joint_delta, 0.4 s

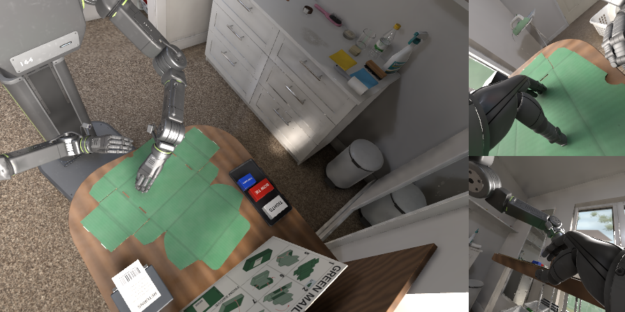R joints 33 33 -106 100 -94 -67 146, 368 32 10, 62 70 -36, 47 4 88, 26, tips 13 20 104, 18 58 105, 3 59 105, -10 59 102, -23 61 92. L joints 50 21 -62 80 76 -61 -43, 516 -8 12, 2 -3 -100, -8 100 -3, 81, tips 11 11 103, 18 -89 104, 3 -91 105, -11 -90 102, -24 -88 86. Torso joints 733. Base. Camera 836 -235 888, -15 50 -86, 76 61 22

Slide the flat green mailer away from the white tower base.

R500501500501500500500501t500500500i500500500m500500500l500500500 L493510493521498503515492t507497501m501505502 B500500500
